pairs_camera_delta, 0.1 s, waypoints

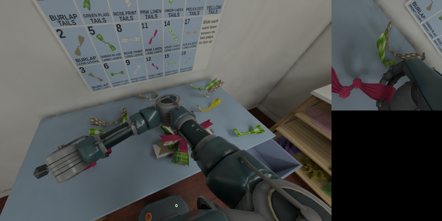R -264 176 504, 16 59 79, -32 -73 61, 24, tips 15 25 124, 25 63 126, 6 65 125, -10 41 57, -22 41 52. Base. Head -17 49. Camera 1407, 0 -66 -75

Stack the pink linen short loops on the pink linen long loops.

position x=+36 y=-25 z=-16 rotation rx=+0.0 ry=-3.9 rz=-5.2 grip=-14 thumb thumb_x=+3 thumb_y=+28 thumb_z=-10 index index_x=-3 index_y=-16 index_z=-6 middle middle_x=-1 middle_y=-13 middle_z=-5 ring ring_x=+0 ring_y=+0 ring_z=+0 little little_x=+0 little_y=+1 little_z=-1 | base forward=+0 left=+0 turn_left=+0.0 | head pan=-0.1 tilt=+0.4
